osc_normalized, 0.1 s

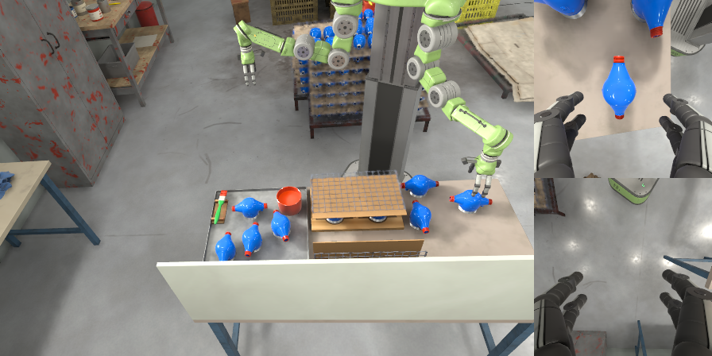R 261 -649 341, 0 0 -100, 84 55 0, 111, tips 19 -64 146, 18 64 147, -18 64 147, -18 -64 147. L 341 526 158, -3 -2 -100, -94 -33 3, 112, tips 19 64 147, 18 -64 147, -18 -64 147, -18 64 147. Base. Camera 1606 471 1396, -52 -44 -73, -54 83 -12

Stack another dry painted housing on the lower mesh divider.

[0.000, 0.000, 0.000, 0.000, 0.000, 0.000, -0.78, 0.000, 0.000, 0.000, 0.000, 0.000, 0.000, 0.000, 0.000, 0.000, 0.000, 0.000, 0.000, 0.000, 0.015, -0.052, 0.006, -0.007, 0.022, -0.78, 0.000, 0.000, 0.000, 0.000, 0.000, 0.000, 0.000, 0.000, 0.000, 0.000, 0.000, 0.000, 0.000, 0.000, 0.000]
